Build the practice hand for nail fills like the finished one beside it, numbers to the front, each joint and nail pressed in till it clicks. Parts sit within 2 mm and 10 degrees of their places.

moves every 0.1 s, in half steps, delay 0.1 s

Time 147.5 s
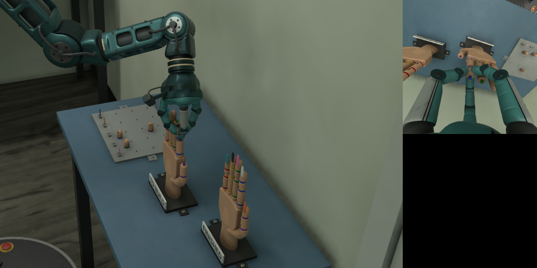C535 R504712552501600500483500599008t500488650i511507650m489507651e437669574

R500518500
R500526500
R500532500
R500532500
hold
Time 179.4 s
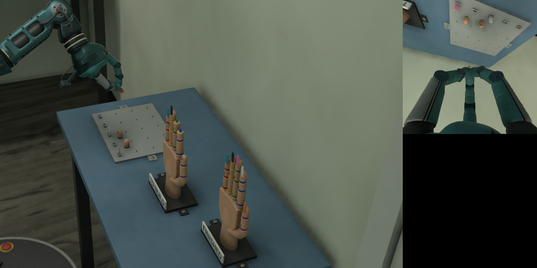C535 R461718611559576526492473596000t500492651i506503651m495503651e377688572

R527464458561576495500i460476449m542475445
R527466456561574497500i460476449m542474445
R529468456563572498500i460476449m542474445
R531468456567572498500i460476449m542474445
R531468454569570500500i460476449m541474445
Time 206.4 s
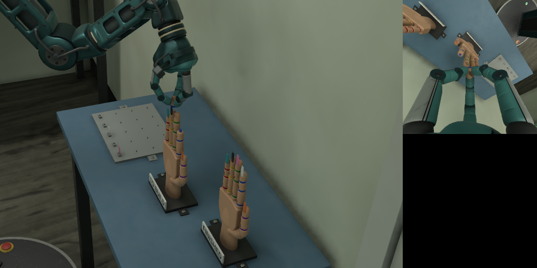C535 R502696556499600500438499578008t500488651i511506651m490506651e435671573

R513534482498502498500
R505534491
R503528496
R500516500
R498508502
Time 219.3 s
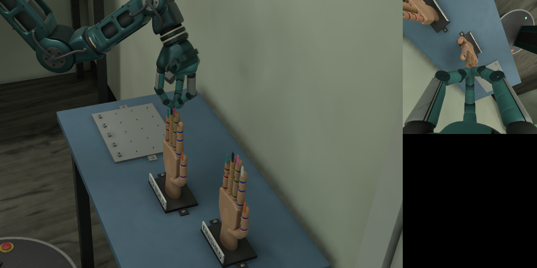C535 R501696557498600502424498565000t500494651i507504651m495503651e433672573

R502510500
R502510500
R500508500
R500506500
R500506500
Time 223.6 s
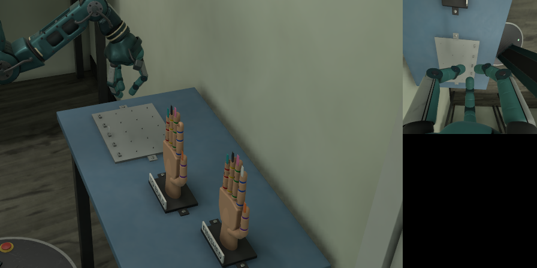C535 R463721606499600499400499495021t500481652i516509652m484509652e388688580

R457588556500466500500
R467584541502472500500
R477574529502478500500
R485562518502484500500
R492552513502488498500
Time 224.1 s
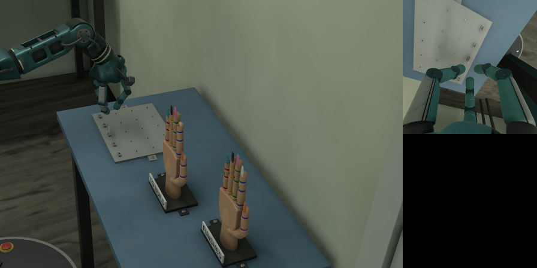C535 R453743619499600499405499468021t500481652i516509652m484510652e381689576

R495544507502490498500
R497534504500492500500
R500522500500496500500
R500510500
R500504500
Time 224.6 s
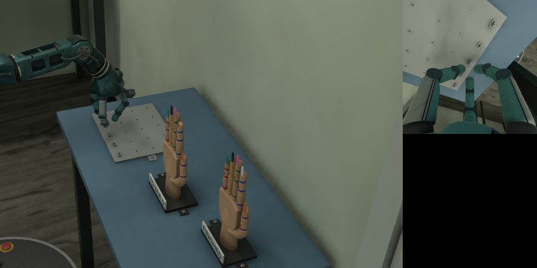C535 R452753620500600500408500461021t500481652i516509652m484509652e381689576

hold
hold
R500500500
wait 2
R500510500
R500520500
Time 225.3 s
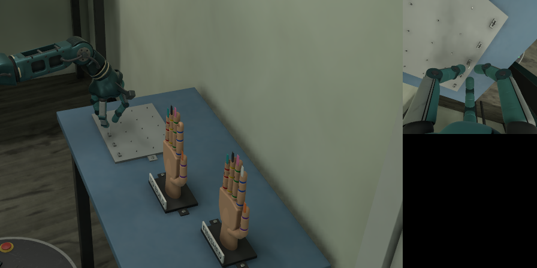C535 R452754620500600500408500462021t500481652i516509652m484509652e381689576

R500526500500498500500
R500524500
R500516500
R502510500
hold
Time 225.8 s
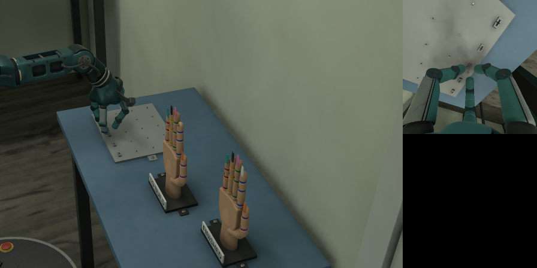C535 R452759620500600500408500461021t500481652i516509652m484509652e382689577

hold
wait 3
Rt500504500i496498500m504498500
hold
Rt500504500i496498500m504498500
Rt500504500i496498500m504498500
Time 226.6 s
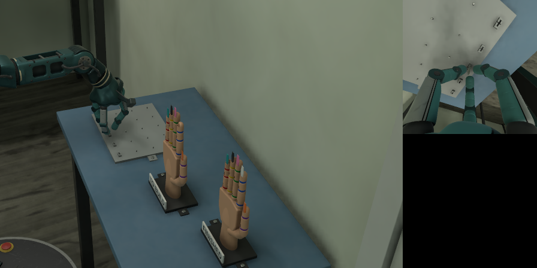C535 R452759620500600500408500461013t500485652i513507652m487507652e382689577

Rt500504500i496498500m504498500
Rt500504500i496498500m504498500
Rt500504500i496497500m504498500
Rt500504500i496497500m504498500
Rt500505500i495497500m504497500
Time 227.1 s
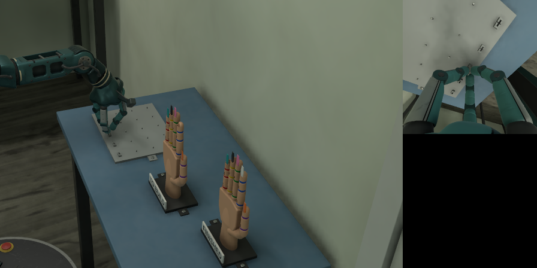C535 R452759620500600500408500461003t500490653i508505653m491505653e382689577

Rt500508496i489494493m511494493
Rt500524483i470483473m530483473
Rt500536468i458476449m542476450
R500496500t500539464i457475444m543475445
R500484500500502500500m541476447
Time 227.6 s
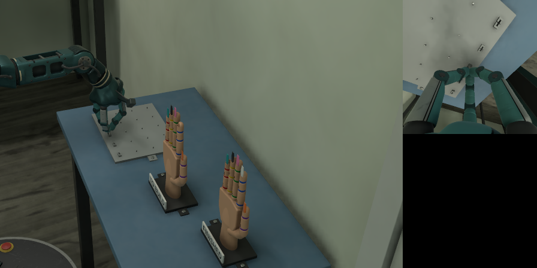C535 R452759620500600500408500461000t500492651i505503651m495503651e382689577

R502474500502510498500t500538466m541476448
R502468498503522494500i459476446
R501458496507538491500
R499448494512554486500
R502440490519568483500
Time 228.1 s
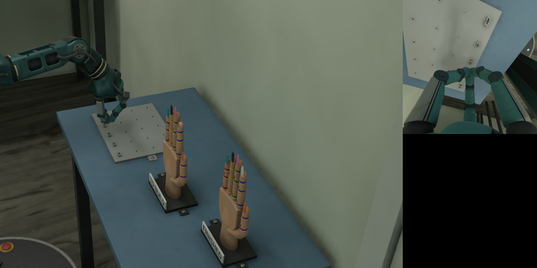C535 R452749619507600505401508488000t500492651i505503651m495503651e378689574

R506438487525578482500
R511436483531584481500
R513438480535588481500
R516442478541590482500
R516446476545588485500
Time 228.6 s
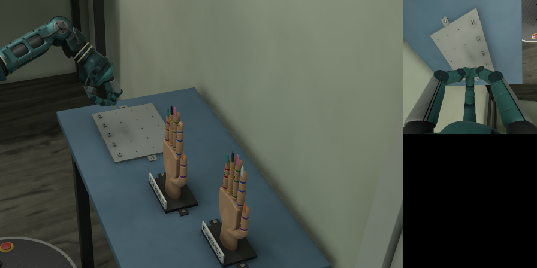C535 R456731615535592519426514566000t500492651i505503651m495503651e375688570

R516448474549586487500i459476445m541476449
R518450472552584488500
R521454469556582490500
R521456469558578491500
R521458469562576493500
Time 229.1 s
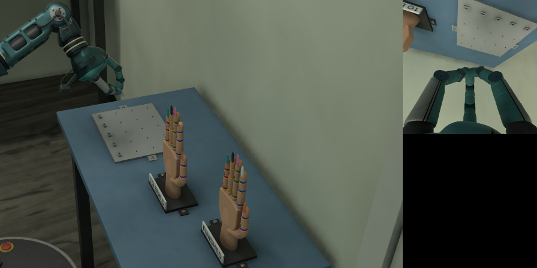C535 R462717607561575524495474596000t500492651i505503651m495503651e375688571

R523460467564576494500
R526460465566574494500i459475444m541476450
R526460464569570497500
R526462464571568499500
R528464462573568499500
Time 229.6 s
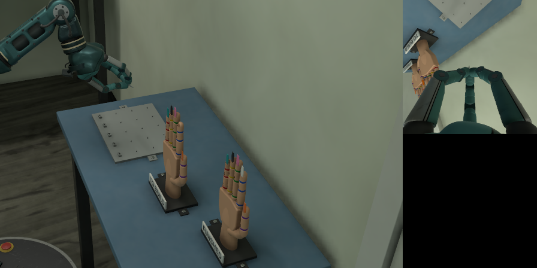C535 R469705596580558517549421537000t500492651i505503651m495503651e376688575

R528466460575566501500
R530466460574564503500
R530466460574564505500
R533468459576564508500
R533470457575564510500t500537467i459475443m540476451
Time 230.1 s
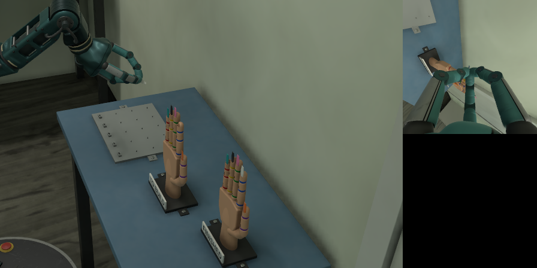C535 R477696585584554505550426455000t500492651i505503651m495503651e383689577

R535470455575564514500
R535472455572566517500
R536476453570568521500
R538478453565570524500
R540478452562572530500
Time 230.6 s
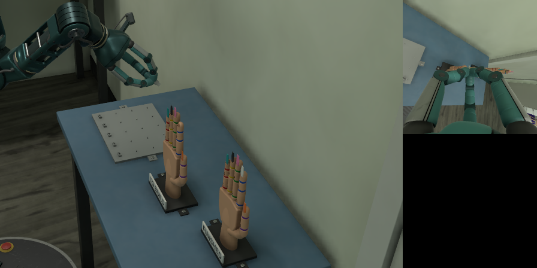C535 R488689571570571494502489401000t500492651i505503651m494503651e397687573

R540482450558574533500i459475442m540476451
R540488448551576536500i459475442m540476451
R540494448546576542500i459475442m540476451
R540500452540574543500i459475442m540476451
R535510457532566543500i459475442m540476451
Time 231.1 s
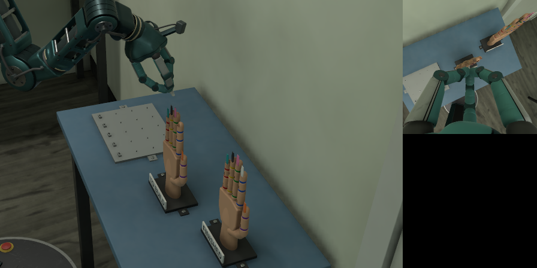C535 R498688557532595494435517426000t500492651i505503650m494503651e419680565

R530520464524558540500i459475442m540476451
R522524473517550535500i459475442m540476452
R513526484511540532500i459475442m540476452
R507526493506528525500i459475442m540476452
R502524498503518517500i459475442m540475452
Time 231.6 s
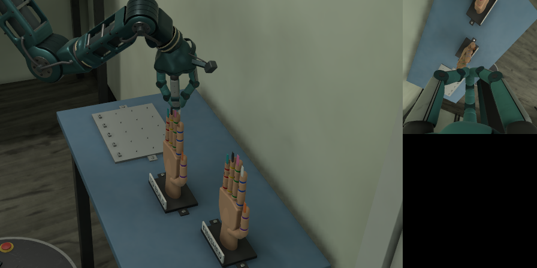C535 R502695552500600500409500458000t500492651i505503650m494503651e432671561

R500520500503510509500i459475442m540475452
R500512500i459475441m540475452
R500506500i459474441m540475452
Ri459474441m540475452
Ri459474441m540475452
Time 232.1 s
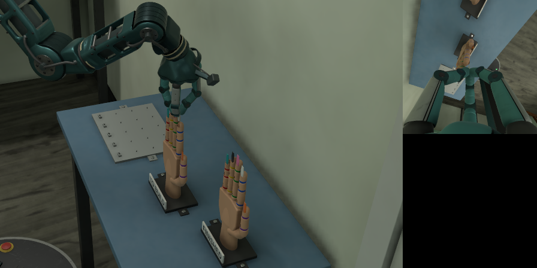C535 R502697552498600501408498461000t500492651i505503650m494503651e432671562

R500500500i459474441m540475452
Ri459474441m540475452
R500500500500502500500i459474441m540475452
Ri459474441m540475453
Ri459474441m540475453
Ri459474441m540475453
R500502500500506502500i459474441m539475453
R500506500497516508500i459474441m539475453
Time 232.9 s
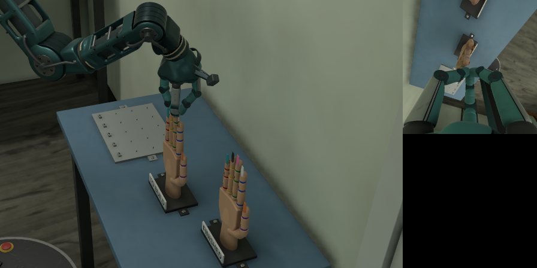C535 R502697551498600501408498462000t500492651i505503650m494503651e432671562

R502508500497516508500i459474440m539475453
R502510502497508504500i459474440m539475453
R502510500i459474440m539475453
R502510500i459474440m539475453
R500508500i459474441m539475454
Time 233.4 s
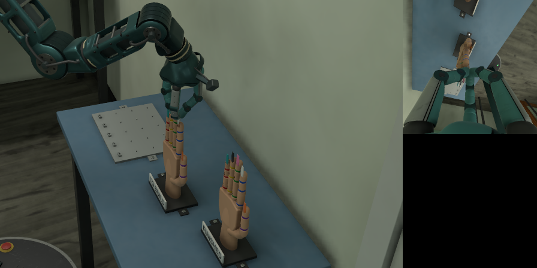C535 R502700552494600499405494470000t500492651i505503650m494503651e433671563

R500508500i459474440m539475454
R500508500i459474440m539475454
R500506500i459474440m539475454
R500504500i459474440m539475454
R500504500i459474440m539475454
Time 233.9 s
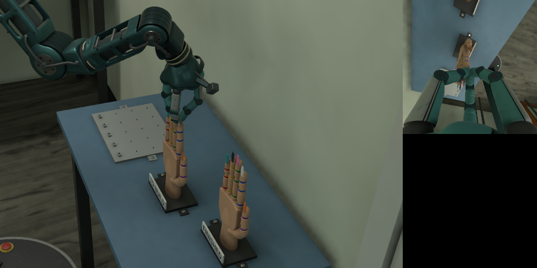C535 R502702552494600499405494470000t500492651i505503650m494503651e432672563

Ri459474440m539475455
Ri459474440m539475455
Ri459474440m539475455
Ri459474440m539475455
Ri459474440m539475455
Ri459474439m539475455
Ri459474439m539475455
R500502500i459474439m539475455
R500506500t500537468i459474439m539475455
R500512500i459474439m539475455
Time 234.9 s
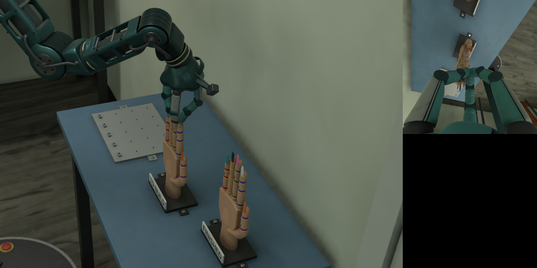C535 R503703552494600499405494470000t500492651i505503650m494503651e432672563

R500520502i459474439m538475455
R500522502i459474439m538475456
R500522500i459474439m538475456
R502516500i460474439m538475456
R502508500t500538467i459476448m542476447
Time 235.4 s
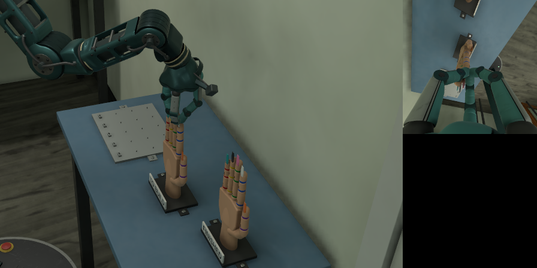C535 R502703552495600499405495470000t500492651i504503650m494503651e431672563

R502504500
hold
R500502500
hold
hold
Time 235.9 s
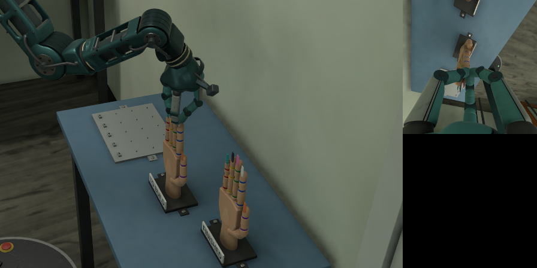C535 R503703552494600499405494470000t500492651i505503650m495503651e432672563

hold
R500502500t500522486i474485478m526485478
R500500500t500501500i499500500m501500500
R500492500t500499500i501500500m499500500
R498482500t500499500i501500500
R495472495t500499499i501500499m499500499
R486466486500498498500t500499499i501501499m499501499
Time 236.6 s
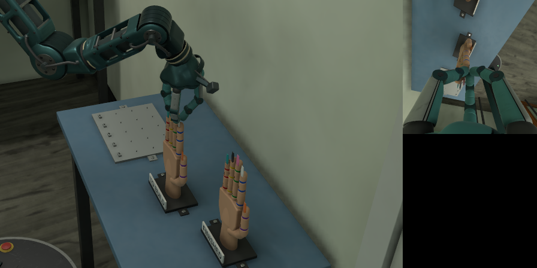C535 R502699551494600499405494470002t500489651i507504651m492504651e432671563

R472470473500496498500t500493500i508504500m493504500
R459478463500494498500i508505501m492504501
R450488454501492496500t500494501
R443496449501492496500i504503501m496502501
R443502449500492498500
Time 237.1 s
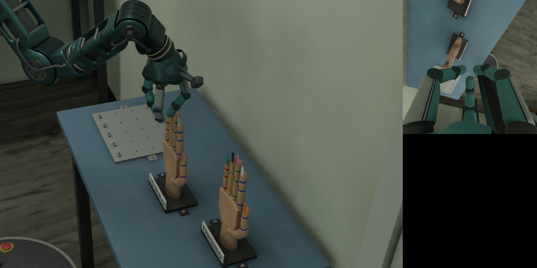C535 R491694541498600499407498465019t500482652i515509652m485509652e426674557

R448506454500492498500
R459510461500494498500
R466514469502496498500
R475518476500496500500
R480518483500498500500
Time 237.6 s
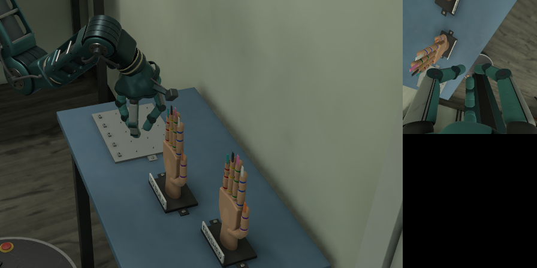C535 R480698530500600500409500459021t500481652i516509652m484509652e419677553

R489514492
R496508497
hold
R500502500500498500500
R500502500
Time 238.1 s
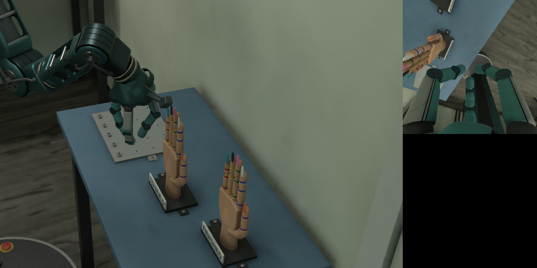C535 R479699529500600500409500458021t500481652i516509652m484509652e417678553

R500502500500500500500
hold
R500500500
hold
hold
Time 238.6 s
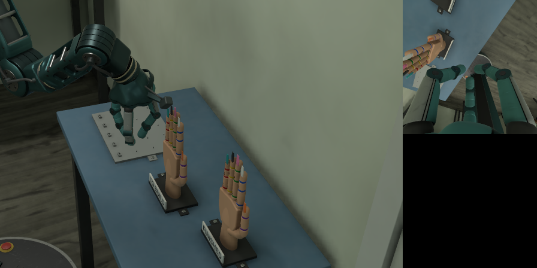C535 R479700529500600500409500459021t500481652i516509652m484509652e417678554

hold
hold
hold
hold
hold
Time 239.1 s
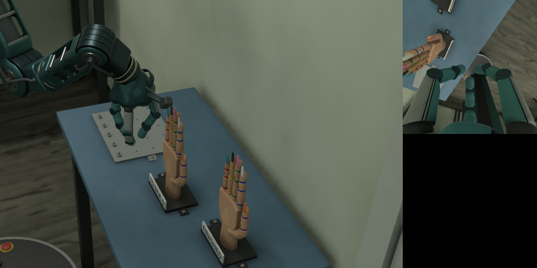C535 R479700529500600500409500459021t500481652i516509652m484509652e417678554

done
